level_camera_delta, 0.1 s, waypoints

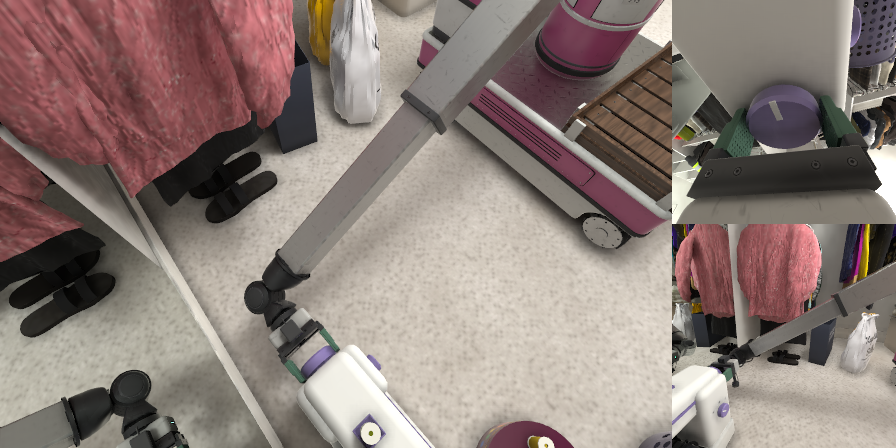R -56 821 105, 66 0 -75, 75 -10 65, 79. Camera 1044, -2 89 46, 100 2 0

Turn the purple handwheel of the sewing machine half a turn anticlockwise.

R500500500500500500515
